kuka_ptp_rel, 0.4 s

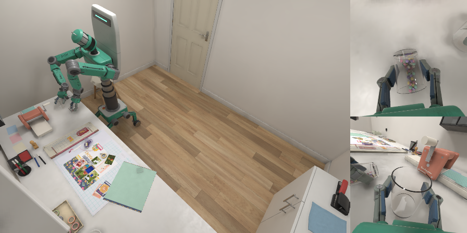R joints 74 31 69 108 -39 34 115, 535 11 808, 63 75 -17, 77 -64 0, 64. L joints 123 -3 28 124 -132 -47 152, 467 138 771, 57 8 -82, 14 -99 0, 51. Torso joints 236. Base. Camera 700 1708 2104, -52 -44 -73, -70 71 7

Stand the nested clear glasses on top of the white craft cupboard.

R: GRIP(50.4)
L: PTP_REL {A1 1.42, A2 0.61, A3 -0.26, A4 -0.76, A5 3.49, A6 4.50, A7 -3.52}
L: GRIP(42.5)
